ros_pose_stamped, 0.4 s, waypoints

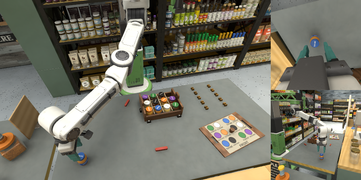R 875 -384 97, -1 0 -100, -100 1 1, 54. Base. Camera 1214 -148 689, -75 9 -66, 17 98 -7
pose: {position: {x: 0.8755, y: -0.3841, z: 0.0969}, orientation: {x: 0.704, y: -0.710, z: -0.003, w: 0.004}}
gripper: {position: 0.0538}
base: {forward: 0.0000, left: 0.0000, turn_left: 0.000}

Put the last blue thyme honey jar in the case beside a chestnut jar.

pose: {position: {x: 0.8790, y: -0.3850, z: 0.0939}, orientation: {x: 0.705, y: -0.710, z: 0.001, w: 0.001}}
